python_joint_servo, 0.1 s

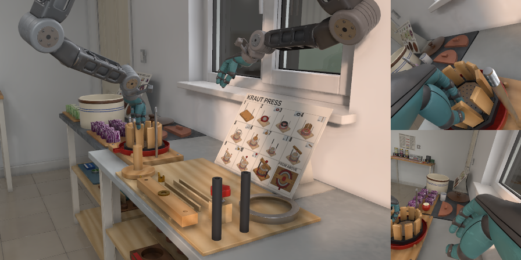R joints 0 41 -39 113 41 -32 17, 399 -67 312, -3 45 -89, 87 45 20, 20, tips 15 29 124, 23 64 125, 6 64 126, -10 40 66. L joints -15 30 -28 96 -12 -42 52, 381 252 142, 0 2 -100, -100 -8 -1, 7, tips 15 -35 124, 24 -57 125, 7 -58 125, -10 -43 56. Torso joints 761. Base. Camera -1046 -229 466, 96 17 -22, 18 -98 0
right.servo_j([-0.008, 0.715, -0.685, 1.980, 0.708, -0.560, 0.304])
right.gripper.move(0.020)
right.move_thumb(0.015, 0.029, 0.124)
right.move_index(0.023, 0.064, 0.125)
right.move_middle(0.006, 0.064, 0.126)
right.move_ring(-0.010, 0.040, 0.066)
left.servo_j([-0.261, 0.532, -0.483, 1.683, -0.213, -0.725, 0.916])
left.gripper.move(0.007)
left.move_thumb(0.015, -0.035, 0.124)
left.move_index(0.024, -0.057, 0.125)
left.move_middle(0.007, -0.058, 0.125)
left.move_ring(-0.010, -0.043, 0.056)
torso.move(0.761)
base.move(0.000, 0.000, 0.000)

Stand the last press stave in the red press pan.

right.move_index(0.024, 0.063, 0.125)
right.move_middle(0.006, 0.065, 0.126)
left.servo_j([-0.257, 0.524, -0.484, 1.663, -0.221, -0.712, 0.918])
left.gripper.move(0.000)
left.move_thumb(0.017, -0.049, 0.120)
left.move_index(0.022, -0.051, 0.123)
left.move_middle(0.006, -0.051, 0.122)
left.move_ring(-0.010, -0.042, 0.056)
